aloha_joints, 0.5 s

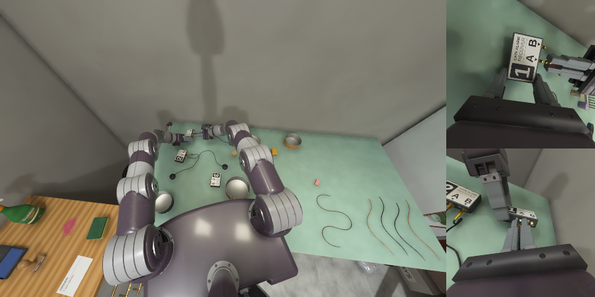R joints -1 86 10 43 93 50 11, 676 -10 69, 44 77 -47, 84 -16 52, 8. L joints 0 92 -5 47 63 44 112, 665 55 39, 29 -62 -73, -44 -76 47, 54. Torso joints 875. Base. Camera 14 -18 841, 54 -15 -83, -26 -97 0
[0.007, 1.599, -0.080, 0.825, 1.092, 0.774, 1.956, 0.58, -0.014, 1.505, 0.176, 0.754, 1.625, 0.866, 0.189, 0.08, 0.875, 0.000, 0.000, 0.000]

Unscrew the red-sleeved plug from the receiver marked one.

[-0.026, 1.539, -0.060, 0.898, 1.048, 0.661, 1.977, 0.47, 0.056, 1.242, 0.305, 1.001, 1.680, 0.872, 0.152, 0.00, 0.875, 0.000, 0.000, 0.000]
